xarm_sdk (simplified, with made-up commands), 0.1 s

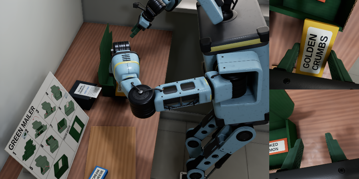R 459 -340 1016, 58 1 -81, -1 -100 -2, 44. L 470 44 963, 0 0 -100, -100 -3 0, 55. Base. Camera 314 1189 1982, 6 -74 -67, -100 -10 2
right.set_servo_cartesian([459.2, -339.9, 1016.0, -178.9, -35.4, -1.3])
right.set_gripper_position(344)
left.set_servo_cartesian([469.7, 44.3, 962.8, 179.7, 0.1, -88.1])
left.set_gripper_position(425)
base.move(0.0, 0.0, 0.0)

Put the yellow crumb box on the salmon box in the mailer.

right.set_servo_cartesian([459.2, -340.1, 1016.0, -178.9, -35.4, -1.3])
left.set_servo_cartesian([474.7, -9.2, 962.9, 180.0, -0.2, -91.0])
left.set_gripper_position(410)
base.move(0.2, -0.1, 0.0)
